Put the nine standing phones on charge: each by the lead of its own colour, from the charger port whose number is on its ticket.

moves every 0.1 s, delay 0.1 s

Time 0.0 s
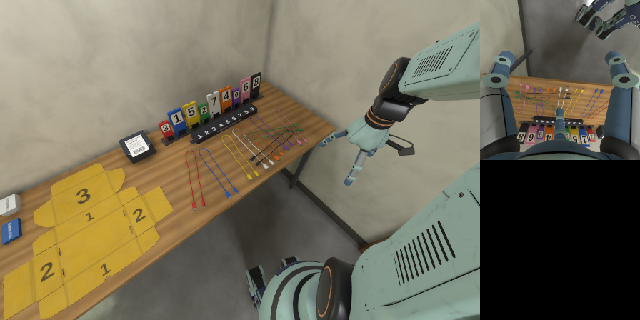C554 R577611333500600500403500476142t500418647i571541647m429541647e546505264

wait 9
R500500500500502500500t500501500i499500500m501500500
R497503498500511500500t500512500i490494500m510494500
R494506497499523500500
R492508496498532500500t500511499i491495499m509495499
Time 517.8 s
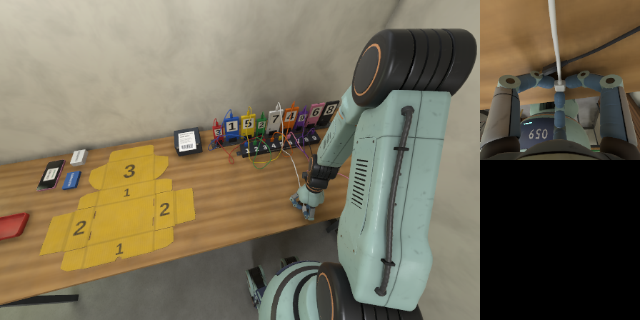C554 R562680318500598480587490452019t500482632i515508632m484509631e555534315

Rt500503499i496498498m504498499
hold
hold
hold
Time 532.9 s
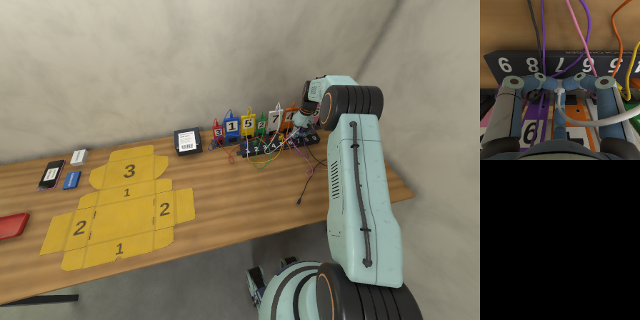C554 R568668411500600501404500528008t500488632i510506632m489506632e557567335

R500517500
R500517500
R500514500
R500511500t500520485i474485474m526485475
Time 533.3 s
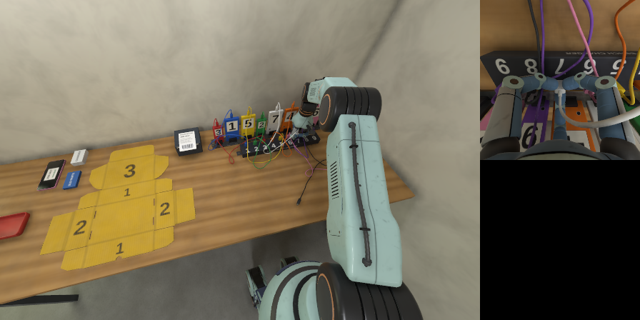C554 R568669412500600501404500528008t500488631i511506632m489507632e557567336

R500509500t500513490i481489482m519488483
R500508500t500501498i495497494m505496495
Rt500492501i506503499m494503500
R500506500t500490502i508505500m492504501
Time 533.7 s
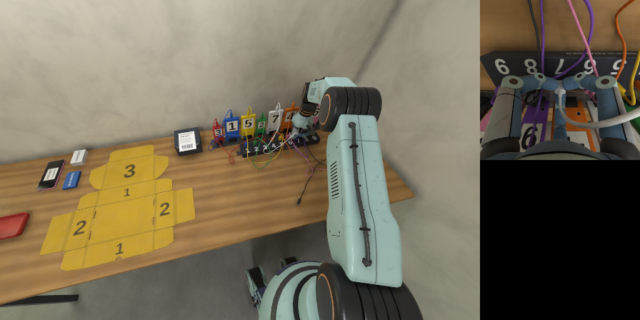C554 R568670411500600500404500528013t500485631i512507630m488507630e557568335

R500502500t500490503i509506502m490505503
R500498500t500493502i505504502m494503502
Ri502501501m498501501
Rt500497501m501500500
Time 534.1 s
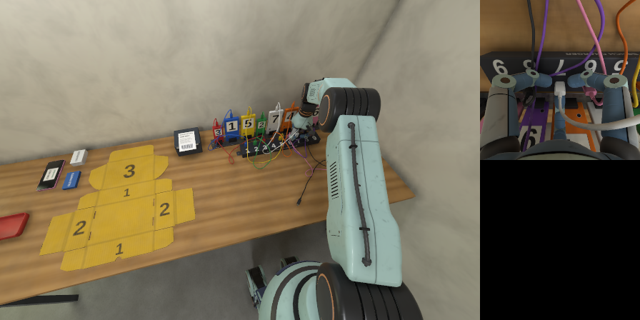C554 R568670411500600500404500528029t500476633i519511632m481511633e557568335

Rt500499501i499499500
hold
R500498500t500501500
R500486500t500501500
R500474498t500501500
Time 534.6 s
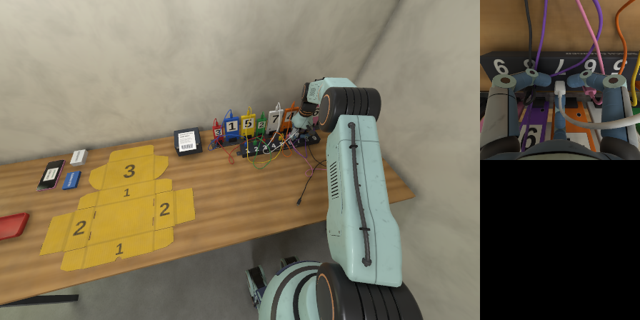C554 R568668411500600500404500528027t500477633i518510632m482511633e557566334

R498467490t500502500
R494466480499500500500
R490470465499503500500t500502499
R488477453499509500500t500501499
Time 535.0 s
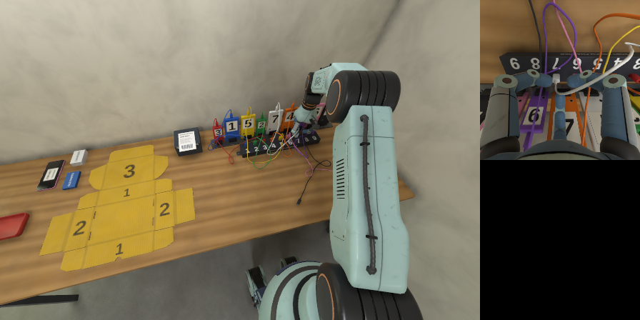C554 R566654402500600500405500530026t500478633i518510632m482511633e555550327

R489485451498522500500t500505497i494496496m507496496
R492492456497535501500t500502500i498499500m502499500
R495498462497543501500t500506497i491495495m509495495
R497501467497547500500t500499501i501501502m499501502
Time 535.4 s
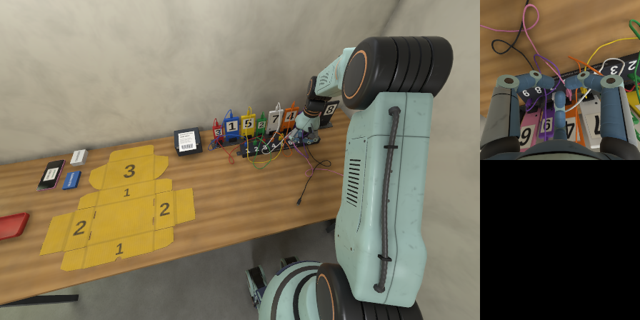C554 R562650383499600498428500569017t500482631i514508631m486508631e553535316

R497502471496548500500t500499501m498501502
R498503473496548500500
R498503474496549499500
R498503473495548499500
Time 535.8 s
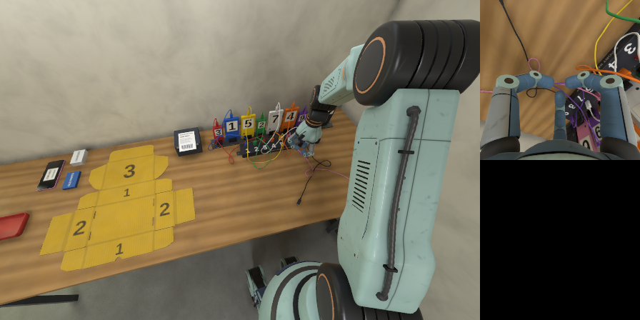C554 R561651369496600495502505600020t500481632i515509632m484509633e552530311

R498503473495548498500
R498504473495549498500
R498503473496549497500
R498503473496548497500
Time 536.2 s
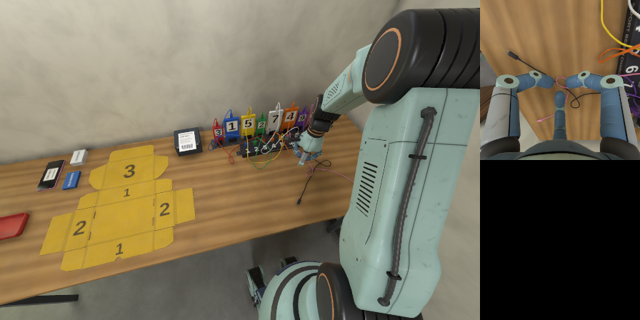C554 R560653358495600492561509579020t500481632i516509632m484509633e552526307

R498503472495548497500
R498503473495548497500
R498503473494549496500
R498503473494549495500
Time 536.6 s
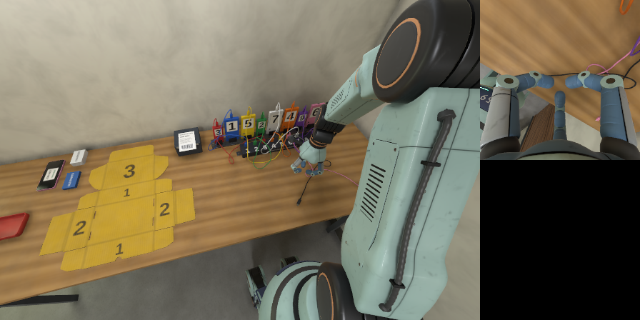C554 R559654346493599490598509517020t500481632i516509632m484509633e552523303

R498503473494548495500
R498503474495548495500
R498504474494548495500
R498506474494547494500
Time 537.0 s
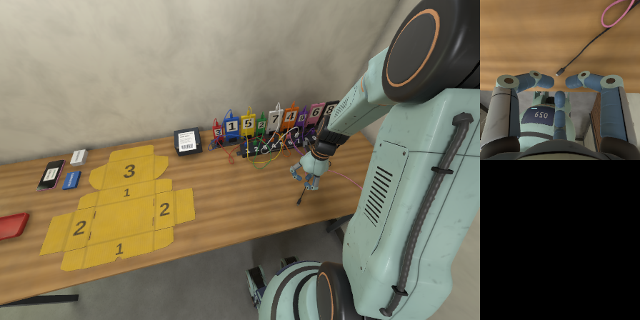C554 R558656334491599487585501447020t500481632i516509632m484509633e552520299

R498515476494542494500
R498525480495534496500
R499532489497520497500
R500531497499507498500
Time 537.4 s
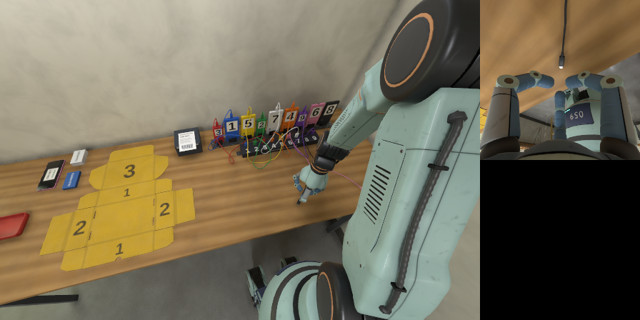C554 R557667326491598485549491413020t500481632i516509632m484509633e553524304

R500520500
R500506500
hold
hold
